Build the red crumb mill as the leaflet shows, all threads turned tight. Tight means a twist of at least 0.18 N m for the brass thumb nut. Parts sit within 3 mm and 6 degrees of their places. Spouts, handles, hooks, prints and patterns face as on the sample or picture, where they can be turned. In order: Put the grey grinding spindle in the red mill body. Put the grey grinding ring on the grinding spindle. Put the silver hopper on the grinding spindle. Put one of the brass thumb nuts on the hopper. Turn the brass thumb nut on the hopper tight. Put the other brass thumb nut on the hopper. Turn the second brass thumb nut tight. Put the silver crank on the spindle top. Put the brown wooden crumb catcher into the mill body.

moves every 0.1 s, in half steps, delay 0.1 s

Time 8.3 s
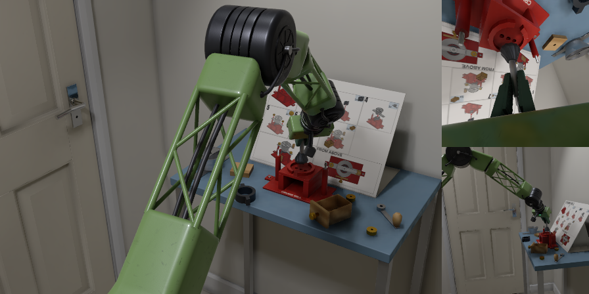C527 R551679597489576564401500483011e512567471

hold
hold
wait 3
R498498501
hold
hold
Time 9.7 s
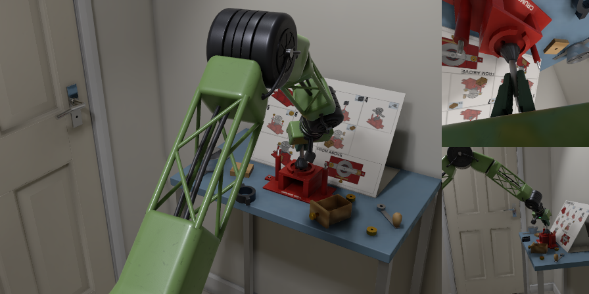C527 R551682597489577563402501482011e513568472

R500510500
R500510500
R500510500
R500508500
hold
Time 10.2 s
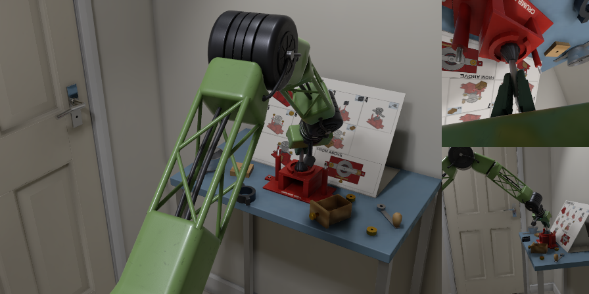C527 R551684597489577563402501482011e513570473

hold
R500502500498500501510
hold
R500502500500500500500
hold
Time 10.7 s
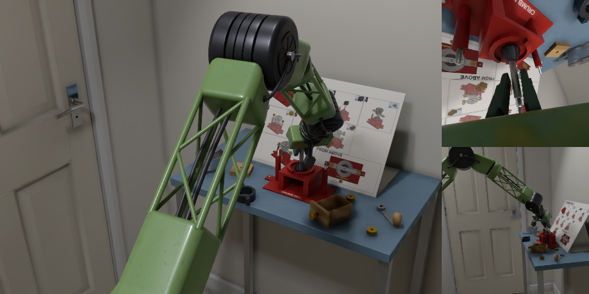C527 R551685597489577563402500482021e513570473

R501494496
R502484487
R505468474
R505454461
R500442448500494500500
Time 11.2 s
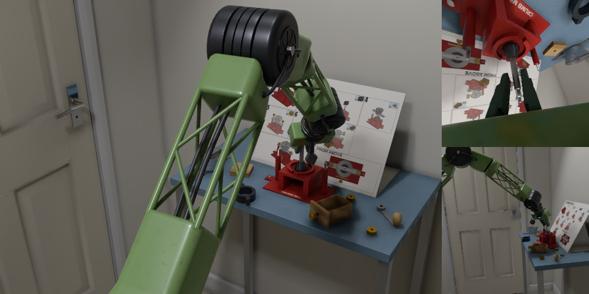C527 R551680593489577563402500482021e513567470

R492436438500486500500
R472454437498476499540
R439486447496468499540
R420522467496464499540
R415548487498462499538
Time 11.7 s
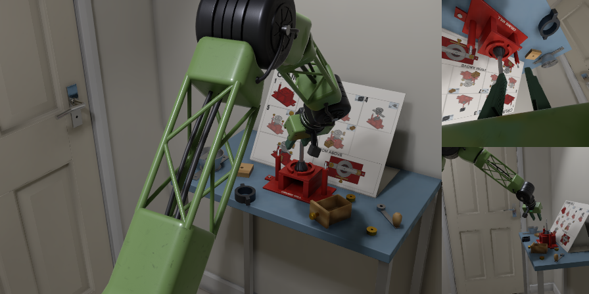C527 R542670578477578559407501463043e510555458

R417564501498462499500
R421570508496462499500
R426570509496462501500
R429572512498464501500
R439568513498470499500
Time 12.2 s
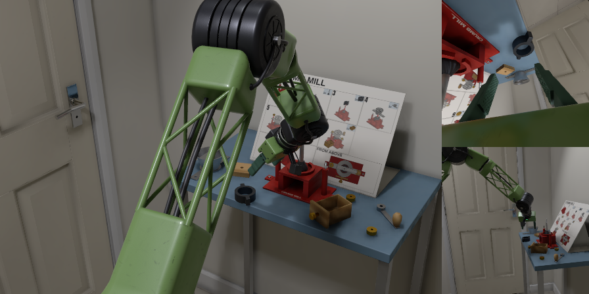C527 R521687578459579545426500433074e507562468

R450560514498480499500
R465548510498490501500
R479534506500496500500
R491520505
hold
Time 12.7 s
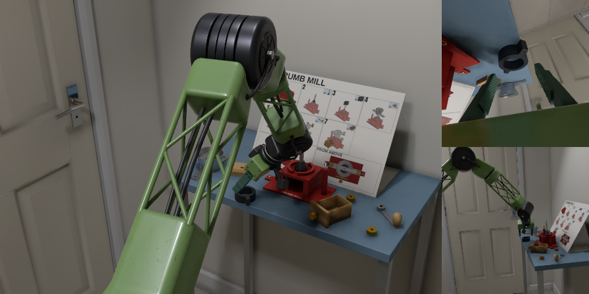C527 R510701581454580538436500423074e505572478

R500500500
hold
hold
R499514502501498502500
R495526506
R493530506
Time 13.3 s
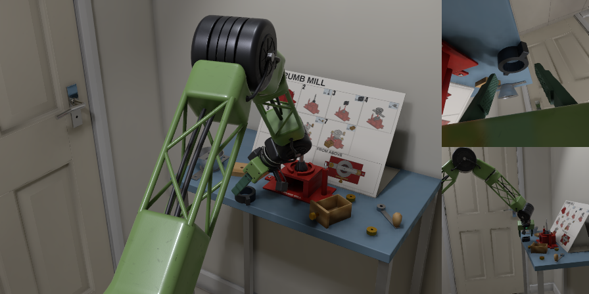C527 R510703582453580538436500423074e505573480

R493522504
R497514503
hold
hold
R502498499500500500476
